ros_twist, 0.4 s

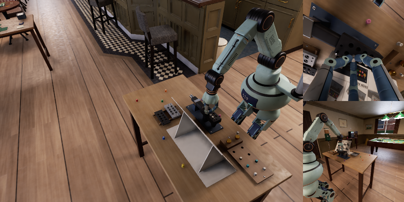R 460 60 112, 1 0 -100, -4 100 0, 7, tips 0 -11 146, 10 6 146, -9 6 146. Base. Camera 1058 739 1003, -24 -70 -67, -92 39 -8

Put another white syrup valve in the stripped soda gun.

twist: {linear: {x: 0.000, y: 0.000, z: -0.016}, angular: {x: 0.00, y: 0.00, z: 0.00}}
gripper: {position: 0.000}
thumb: {thumb_x: 0.000, thumb_y: 0.000, thumb_z: 0.000}
index: {index_x: 0.000, index_y: 0.000, index_z: 0.000}
middle: {middle_x: 0.000, middle_y: 0.000, middle_z: 0.000}
cmd_vel: {linear: {x: 0.000, y: 0.000}, angular: {z: 0.000}}
